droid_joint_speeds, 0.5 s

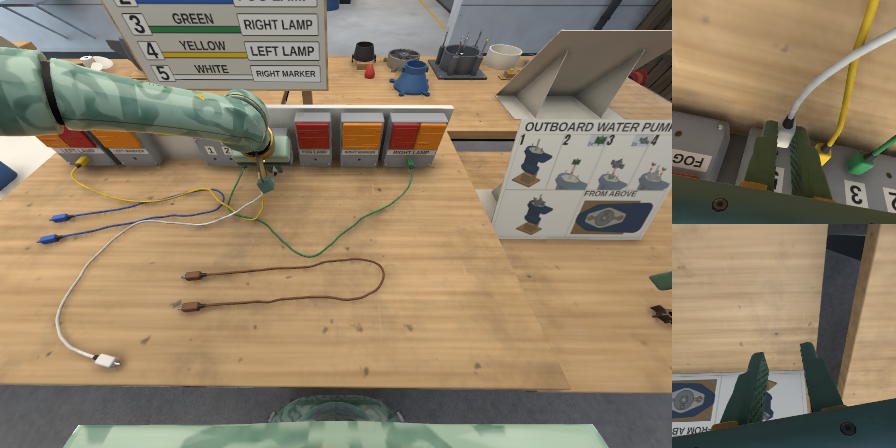R joints 96 112 -73 131 131 -106 41, 323 -468 126, 14 3 -99, -20 98 0, 30. L joints 119 27 -122 93 88 -62 93, 651 150 43, 50 0 -86, 0 100 0, 13. Torso joints 222. Base. Head 0 53. Camera 192 0 426, 60 0 -80, 0 -100 0

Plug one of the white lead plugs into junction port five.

[0.00, 0.00, 0.00, 0.00, 0.00, 0.00, 0.00, 0.73, -0.02, -0.02, 0.02, -0.09, 0.07, 0.00, -0.09, 1.00, 0.000, 0.000, 0.000, 0.000, 0.00, 0.00]
